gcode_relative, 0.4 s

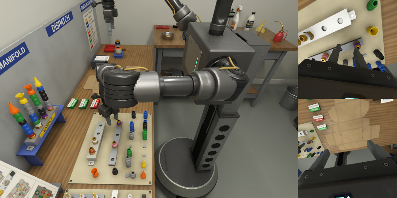R 557 -288 395, 0 0 -100, 0 -100 0, 110. L 531 147 82, 0 0 -100, -62 -79 0, 39. Base. Camera 379 735 726, -4 -76 -65, -100 4 2

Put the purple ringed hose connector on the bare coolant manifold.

T2 G91 G1 X-14.7 Y-18.6 Z-4.3 A-0.1 B0.2 C27.3 S38.6
